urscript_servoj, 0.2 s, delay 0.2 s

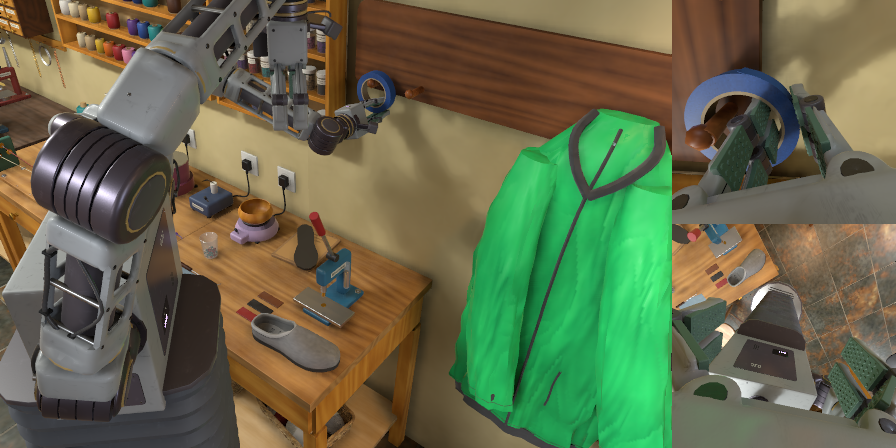R joints 165 10 -114 71 -19 111 -122, 353 15 1655, 0 0 -100, 0 -100 0, 112. L joints -9 123 -2 117 -164 70 47, 620 599 1409, 71 71 0, 26 -26 -93, 25. Torso joints 506. Camera 323 -795 2002, 11 81 -57, 99 -12 2
servoj([2.8769, 0.1782, -1.9927, 1.2351, -0.3367, 1.9348, -2.1328]) # right
rq_move(0) # right
servoj([-0.1536, 2.1453, -0.0407, 2.0390, -2.8591, 1.2281, 0.8241]) # left
rq_move(198) # left
set_torso([0.506])

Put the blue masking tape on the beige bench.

servoj([2.8775, 0.1789, -1.9926, 1.2360, -0.3365, 1.9346, -2.1326]) # right
servoj([-0.1417, 2.1477, -0.0403, 2.0408, -2.8476, 1.2257, 0.8146]) # left
rq_move(255) # left
